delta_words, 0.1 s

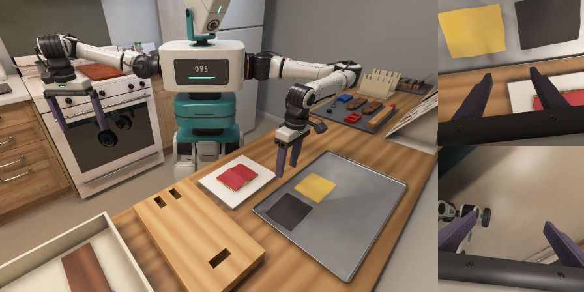R -481 368 698, 0 100 0, -100 0 2, 128. L 227 489 607, 0 100 0, -74 0 -67, 71. Base. Camera 565, -1 55 84, 100 1 0

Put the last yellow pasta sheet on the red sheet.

R right 0 tipaway 0 L right 47 down 1 near 7 tipaway 0 B500500500
